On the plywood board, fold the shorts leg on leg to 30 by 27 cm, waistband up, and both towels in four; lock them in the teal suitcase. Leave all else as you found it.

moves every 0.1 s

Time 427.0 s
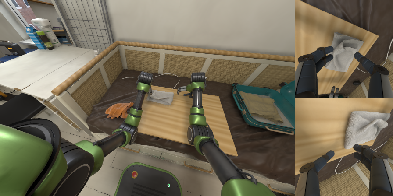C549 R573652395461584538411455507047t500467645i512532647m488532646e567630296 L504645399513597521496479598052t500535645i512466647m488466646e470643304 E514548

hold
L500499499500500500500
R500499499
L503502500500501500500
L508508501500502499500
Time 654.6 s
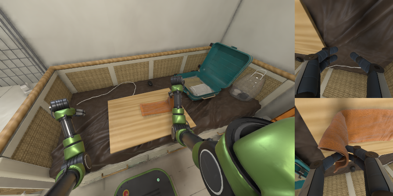C546 R558659407481595524405488472002t500492642i512511644m488511644e551642312 L371663359518590540403522493030t500524645i512477646m488477646e418642269 E482546

R468491493497503488500
R466494492497503488500
R465496492498503487500
R463498492499503486500
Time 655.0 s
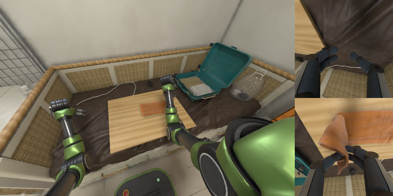C546 R548657405495598521403500476002t500491643i512511644m488511644e544641312 L371663359518590540403522493030t500524645i512477646m488477646e418642269 E482546

R462499491500502486500
R460500491501502486500
R460500491501502486500
R460500491501502485500
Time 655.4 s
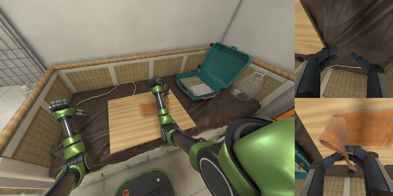C546 R536657403511597521404515478002t500491643i512510644m488511644e535640311 L371663359518590540403522493030t500524645i512477646m488477646e418643269 E482546

R460501491501502485500
R461503491502501486500
R462506491502501488500
R463511491503502489500
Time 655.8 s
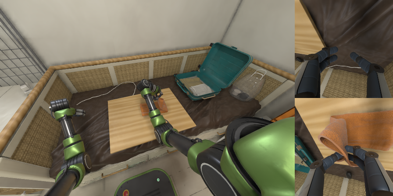C546 R524658400526594522407531480002t500491643i512510644m488511644e527639309 L371663359518590540403522493030t500524645i512477646m488477646e418643269 E482546

R464515492503502490500
R466519493503502490500
R468521493502501491500
R471521493502501492500
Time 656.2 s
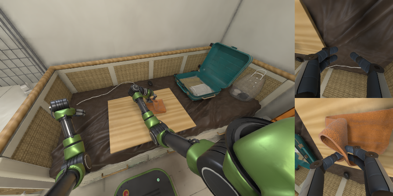C546 R513663398537590524411542483002t500491643i512510644m488510644e520637308 L371663359518590540403522493030t500524645i512477646m488477646e418643269 E482546

R473521494502500493500
R476520495502500495500
R478521495502500496500
R481520495501500496500
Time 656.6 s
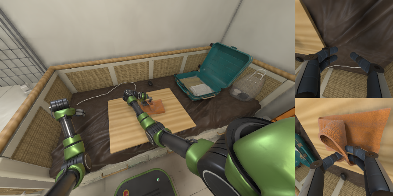C546 R505669397543587526413548484002t500491643i512510644m488510644e515635308 L371663359518590540403522493030t500524645i512477646m488477646e419643269 E482546

R483519496501500497500
R485518497501499497500
R488517497
R492512498501499498500
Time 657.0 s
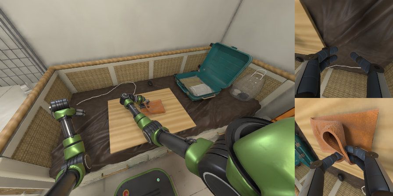C546 R499677395547584527416552485002t500491643i512510644m488510644e511632309 L371663359518590540403522493030t500524645i512477646m488477646e419643269 E482546

R496506498500500499500
hold
hold
hold
R498500499
